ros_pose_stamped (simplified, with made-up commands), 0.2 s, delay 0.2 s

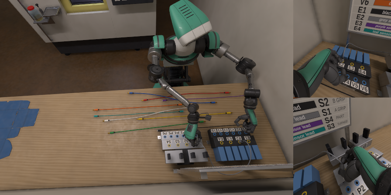R 811 -26 121, 50 49 -71, 69 -72 0, 0, tips 18 38 107, 20 52 108, 6 46 62, -10 43 56, -22 42 51. L 743 229 143, 37 -52 -77, -82 -58 0, 11, tips 18 -28 107, 17 -66 108, 6 -43 74, -10 -40 66, -22 -39 60. Base. Camera 922 -302 1003, -45 -2 -89, 5 100 -5
right_pose: {position: {x: 0.8109, y: -0.0256, z: 0.1209}, orientation: {x: -0.858, y: -0.346, z: -0.351, w: 0.143}}
right_gripper: {position: 0.0000}
right_thumb: {thumb_x: 0.0175, thumb_y: 0.0379, thumb_z: 0.1075}
right_index: {index_x: 0.0195, index_y: 0.0519, index_z: 0.1084}
right_middle: {middle_x: 0.0063, middle_y: 0.0457, middle_z: 0.0624}
right_ring: {ring_x: -0.0101, ring_y: 0.0428, ring_z: 0.0556}
right_little: {little_x: -0.0218, little_y: 0.0416, little_z: 0.0508}
left_pose: {position: {x: 0.7434, y: 0.2286, z: 0.1425}, orientation: {x: 0.836, y: -0.433, z: 0.300, w: 0.155}}
left_gripper: {position: 0.0113}
left_thumb: {thumb_x: 0.0177, thumb_y: -0.0283, thumb_z: 0.1066}
left_index: {index_x: 0.0173, index_y: -0.0661, index_z: 0.1076}
left_middle: {middle_x: 0.0065, middle_y: -0.0432, middle_z: 0.0744}
left_ring: {ring_x: -0.0101, ring_y: -0.0400, ring_z: 0.0657}
left_little: {little_x: -0.0215, little_y: -0.0394, little_z: 0.0596}
base: {forward: 0.0000, left: 0.0000, turn_left: 0.000}

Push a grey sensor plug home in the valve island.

right_pose: {position: {x: 0.8114, y: -0.0252, z: 0.1136}, orientation: {x: -0.858, y: -0.346, z: -0.351, w: 0.143}}
right_thumb: {thumb_x: 0.0195, thumb_y: 0.0520, thumb_z: 0.0984}
right_index: {index_x: 0.0215, index_y: 0.0389, index_z: 0.0994}
right_middle: {middle_x: 0.0063, middle_y: 0.0454, middle_z: 0.0617}
right_ring: {ring_x: -0.0103, ring_y: 0.0428, ring_z: 0.0552}
right_little: {little_x: -0.0218, little_y: 0.0421, little_z: 0.0505}
left_pose: {position: {x: 0.7434, y: 0.2285, z: 0.1424}, orientation: {x: 0.836, y: -0.433, z: 0.300, w: 0.155}}
left_gripper: {position: 0.0118}
left_thumb: {thumb_x: 0.0177, thumb_y: -0.0280, thumb_z: 0.1065}
left_index: {index_x: 0.0172, index_y: -0.0660, index_z: 0.1078}
left_middle: {middle_x: 0.0057, middle_y: -0.0435, middle_z: 0.0744}
left_ring: {ring_x: -0.0102, ring_y: -0.0401, ring_z: 0.0655}
left_little: {little_x: -0.0210, little_y: -0.0386, little_z: 0.0593}
base: {forward: -0.0001, left: 0.0001, turn_left: 0.000}
